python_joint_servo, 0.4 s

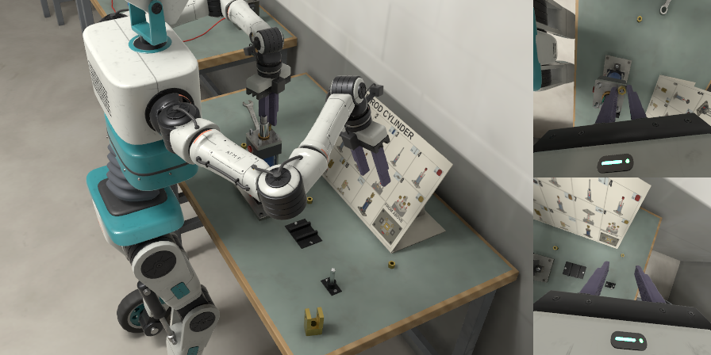R joints 98 77 -84 113 -100 92 24, 466 -408 307, 31 -13 -94, 17 -97 19, 60. L joints 95 9 -88 100 -85 91 -158, 371 -33 248, 0 0 -100, 94 35 0, 23. Torso joints 386. Base. Camera -292 -1310 1278, 35 68 -65, 89 -45 1
right.servo_j([1.715, 1.336, -1.466, 1.976, -1.738, 1.599, 0.419])
right.gripper.move(0.060)
left.servo_j([1.654, 0.150, -1.540, 1.745, -1.485, 1.596, -2.757])
left.gripper.move(0.023)
torso.move(0.386)
base.move(0.000, 0.000, 0.000)

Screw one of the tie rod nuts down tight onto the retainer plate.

left.servo_j([1.659, 0.150, -1.545, 1.744, -1.481, 1.592, -2.546])
